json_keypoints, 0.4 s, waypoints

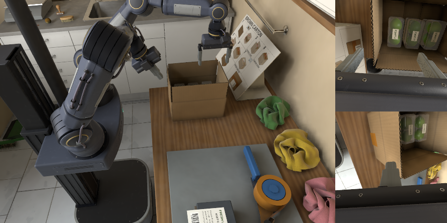R 369 60 1088, 50 -1 -87, 87 -1 50, 0. L 612 115 1100, 0 0 -100, -100 2 0, 110. Base. Camera 351 -725 1657, 4 71 -71, 99 -10 -5
{"right": {"points": [309.0, 60.4, 1191.9, 360.2, 59.8, 1082.9, 377.5, 59.5, 1092.9]}, "left": {"points": [611.7, 115.2, 1219.6, 546.8, 116.6, 1099.6, 676.6, 113.6, 1099.6]}, "base": [0.0, 0.0, 0.000]}

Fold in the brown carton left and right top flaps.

{"right": {"points": [343.7, 59.6, 1165.4, 394.6, 58.9, 1056.3, 411.9, 58.7, 1066.2]}, "left": {"points": [589.5, 116.5, 1184.3, 524.7, 117.9, 1064.3, 654.5, 114.9, 1064.4]}, "base": [0.0, 0.1, 0.000]}
